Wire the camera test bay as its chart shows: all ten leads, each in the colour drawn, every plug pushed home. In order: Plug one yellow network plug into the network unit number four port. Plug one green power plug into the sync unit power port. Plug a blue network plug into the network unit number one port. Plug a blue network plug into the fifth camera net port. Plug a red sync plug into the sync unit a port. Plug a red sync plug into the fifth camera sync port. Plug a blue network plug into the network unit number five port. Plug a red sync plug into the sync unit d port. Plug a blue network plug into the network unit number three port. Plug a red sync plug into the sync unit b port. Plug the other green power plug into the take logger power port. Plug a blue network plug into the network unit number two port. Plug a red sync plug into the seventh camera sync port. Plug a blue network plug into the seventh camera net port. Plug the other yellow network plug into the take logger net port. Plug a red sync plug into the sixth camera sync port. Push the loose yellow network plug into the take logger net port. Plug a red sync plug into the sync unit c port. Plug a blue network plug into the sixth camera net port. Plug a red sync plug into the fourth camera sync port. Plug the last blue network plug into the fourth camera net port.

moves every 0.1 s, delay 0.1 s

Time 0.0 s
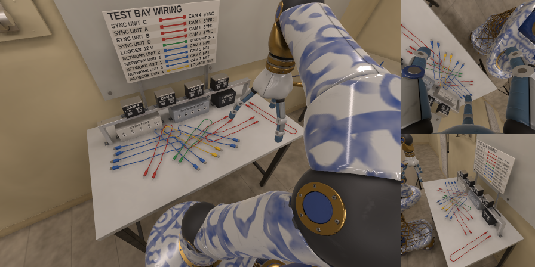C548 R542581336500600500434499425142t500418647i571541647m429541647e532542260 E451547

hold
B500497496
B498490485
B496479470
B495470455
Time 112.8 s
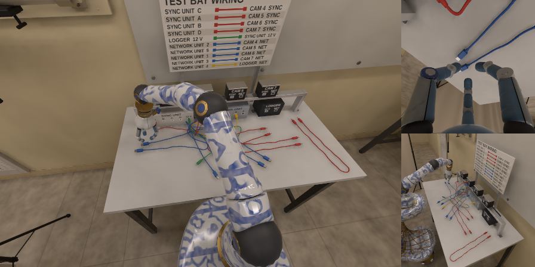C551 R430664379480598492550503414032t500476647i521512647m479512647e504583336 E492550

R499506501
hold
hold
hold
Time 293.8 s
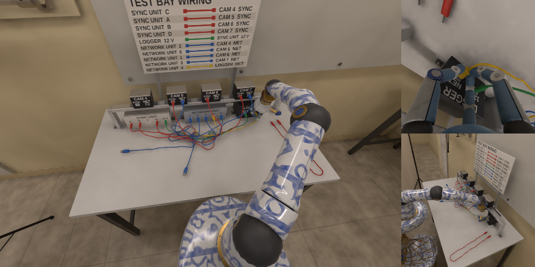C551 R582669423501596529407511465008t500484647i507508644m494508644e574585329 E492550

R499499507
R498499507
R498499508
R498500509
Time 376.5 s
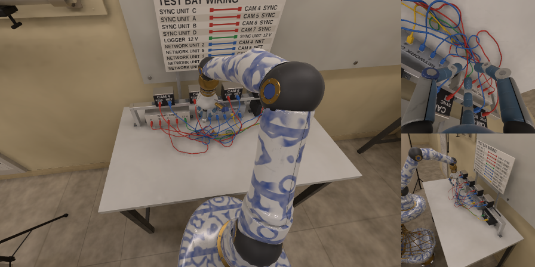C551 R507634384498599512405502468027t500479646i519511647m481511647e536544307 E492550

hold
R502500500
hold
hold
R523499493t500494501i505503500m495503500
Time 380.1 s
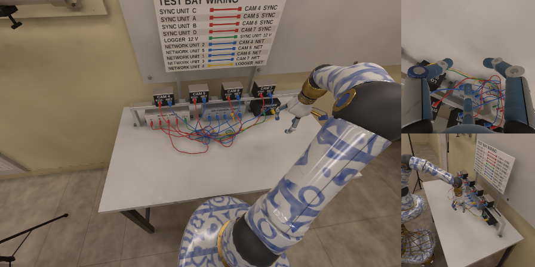C551 R595634374498599514405502468066t500459647i536520647m465521647e565546295 E492550

done
